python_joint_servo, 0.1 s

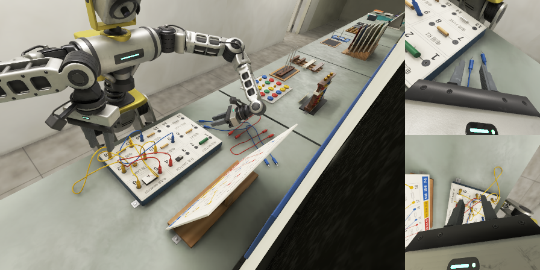R joints 116 66 -96 122 -71 100 117, 346 -259 1045, 0 -1 -100, -87 -50 0, 38. L joints 88 48 -121 75 140 -95 45, 345 258 852, -71 -41 -57, -50 87 0, 35. Torso joints 386. Base. Camera 779 -411 1470, -44 60 -67, 74 66 11
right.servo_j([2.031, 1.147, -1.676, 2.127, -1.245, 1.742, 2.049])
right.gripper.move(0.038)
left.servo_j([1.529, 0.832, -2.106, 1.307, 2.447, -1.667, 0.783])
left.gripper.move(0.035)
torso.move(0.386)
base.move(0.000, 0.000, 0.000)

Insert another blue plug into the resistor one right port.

left.servo_j([1.481, 0.830, -2.106, 1.328, 2.427, -1.613, 0.774])
left.gripper.move(0.021)
